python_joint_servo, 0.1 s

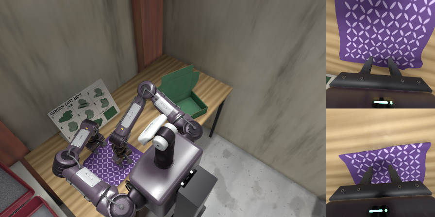R joints 108 7 -121 111 -57 7 14, 361 -2 854, 0 0 -100, 5 100 0, 44. L joints 99 9 -121 73 -61 19 -16, 547 37 853, -1 -6 -100, -14 99 -6, 44. Torso joints 706. Base. Camera -177 302 2073, 40 -50 -77, -77 -64 1
right.servo_j([1.881, 0.124, -2.115, 1.939, -1.000, 0.115, 0.239])
right.gripper.move(0.044)
left.servo_j([1.735, 0.152, -2.113, 1.267, -1.065, 0.338, -0.272])
left.gripper.move(0.044)
torso.move(0.706)
base.move(0.000, 0.000, 0.000)

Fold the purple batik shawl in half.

right.servo_j([1.834, 0.067, -2.140, 1.909, -0.971, 0.072, 0.173])
left.servo_j([1.698, 0.066, -2.152, 1.199, -1.061, 0.324, -0.315])
